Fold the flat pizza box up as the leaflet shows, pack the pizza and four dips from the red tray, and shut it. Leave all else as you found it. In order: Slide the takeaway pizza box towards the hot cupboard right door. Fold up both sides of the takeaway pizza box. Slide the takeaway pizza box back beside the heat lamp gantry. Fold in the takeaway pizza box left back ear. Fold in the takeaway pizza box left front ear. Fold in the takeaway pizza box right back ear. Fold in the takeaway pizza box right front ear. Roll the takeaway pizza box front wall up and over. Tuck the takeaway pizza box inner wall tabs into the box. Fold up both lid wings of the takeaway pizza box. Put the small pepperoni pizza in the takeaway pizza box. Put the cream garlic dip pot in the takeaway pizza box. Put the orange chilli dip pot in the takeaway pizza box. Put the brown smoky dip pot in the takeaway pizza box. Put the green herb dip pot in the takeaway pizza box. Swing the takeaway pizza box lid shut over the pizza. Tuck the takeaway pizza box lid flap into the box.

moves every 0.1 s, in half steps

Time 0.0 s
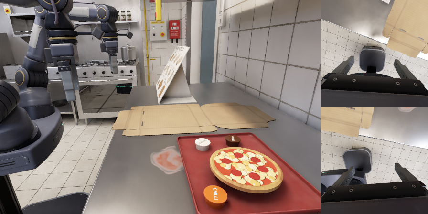C519 R444530372500600500531500405110e369455354 L452527459500600500531500405110e379458486

R497498500 L497498500
B503496494
B509487480
B517474463
B524464449
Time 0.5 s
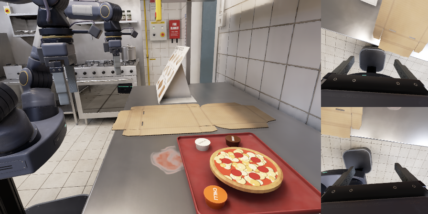C519 R446529360500600500524500403110e370455349 L461527446500600500524500403110e388458480

B527457439
B527458439
B525461444
B519470457
L495498506 B511482474
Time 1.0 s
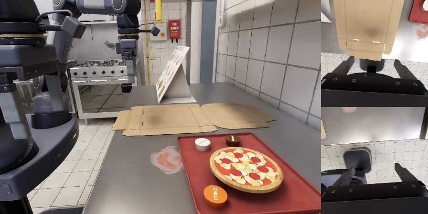C519 R449530325500600500504500400110e372455330 L480527406500600500504500400110e416458454

hold
hold
hold
hold
hold
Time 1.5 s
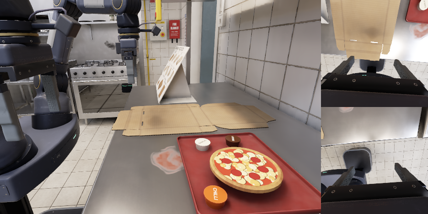C519 R448530324500600500504500400110e372455328 L480527406500600500504500400110e418458452

hold
hold
R510504522500500500497 L501504511
R525510547 L501510523500500500491
R542518573497500500500 L505520539
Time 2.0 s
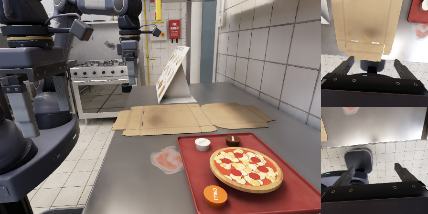C519 R452531331499600500504500400110e375455327 L481529409500600500504500400110e418458453

R549520587 L507528552503500500484
R554522596499500499487 L509532562
R554522596499500499484 L511532563503500500493
R554524596499500499500 L509532565
R552524595499500499495 L508534563503502500493
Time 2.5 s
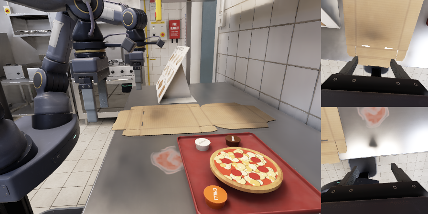C519 R467538356499600497503497400087e398456323 L484538425500600502503502400082e417458459

R555524598499500499500 L508534563
R555522598499500499494 L509534562503500500495
R553522593 L514536556504500498500
R553524593499500499496 L520538547
R556528590 L527542532
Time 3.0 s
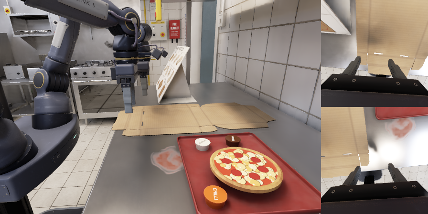C519 R482544382500600495503495400076e424462332 L488548439500600505503505400076e419460463

R558534582499500499500 L536548519
R564550552 L543550506
R567562525 L540544501
R558560507 L531534498
R544548499 L520522499
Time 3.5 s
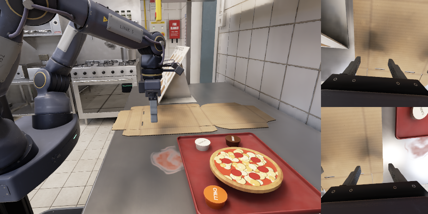C519 R498559392499600494503494400076e443474344 L498560441500600505503505400076e431466460

R521524497 L508508500
R505506497 L500502500
R500498497
hold
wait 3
R496498499 L496496499
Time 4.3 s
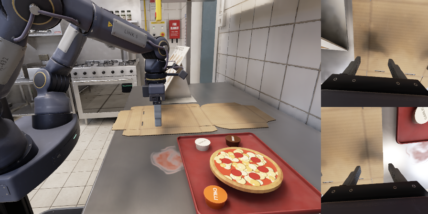C519 R500561392500600495503495400076e446476345 L499561441500600505503505400076e432467460

hold
hold
hold
R497514500 L499516499
R497530500e515516498 L497532500
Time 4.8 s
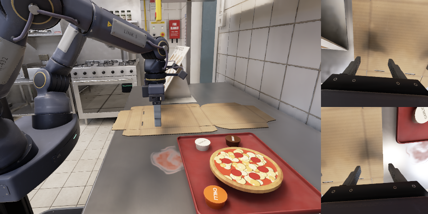C519 R500562392500600495503495400076e446476345 L499562441500600505503505400076e432467460

R499536499 L499534501
R499528499 L499526501
R497518500 L497518500
R497512500 L497512500
L499506499
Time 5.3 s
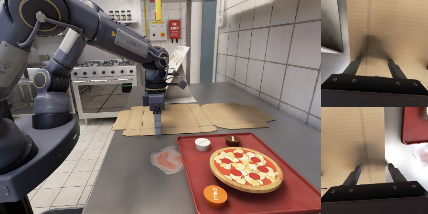C519 R500569392500600495503495400076e448478344 L499569441500600505503505400076e435469459

hold
L499500499501500501500
hold
hold
R497504500 L499504499
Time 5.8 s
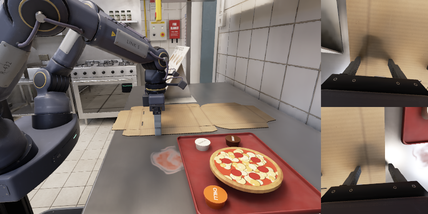C519 R500569392500600495503495400076e448478344 L499569441500600505503505400075e435469459

R497508500 L499508499
R497512500 L499512499
R497516500 L497516500
hold
R499516499
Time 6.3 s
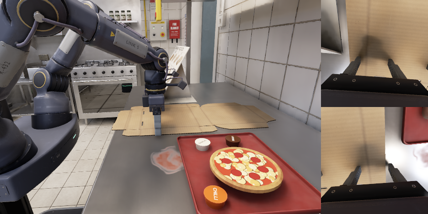C519 R500569392501600497503497400075e448479344 L499569441500600504503504400075e435469459

hold
hold
R487514496 L486512498
R470512492 L468512493
R435512485 L435510485
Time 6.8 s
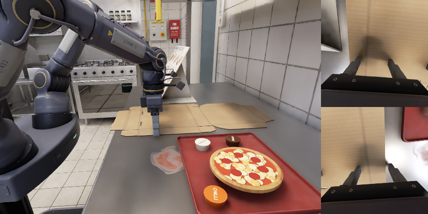C519 R497569391501600497503497400076e447477343 L496569440501600503503503400075e434468460

R408512477 L407510478504500501500
R397512475 L394510475
R397512475495496503500 L394512475503500503500
R414512479 L411512479
R432512483 L433512485
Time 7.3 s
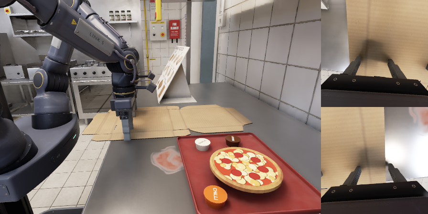C519 R474569385501600497504497400075e434467337 L472569434501600503505503400074e420460461

R454512488 L454510491
R471510493 L470508495
R483500495 L481500497
R489488498 L487488502
R494482500 L494482519
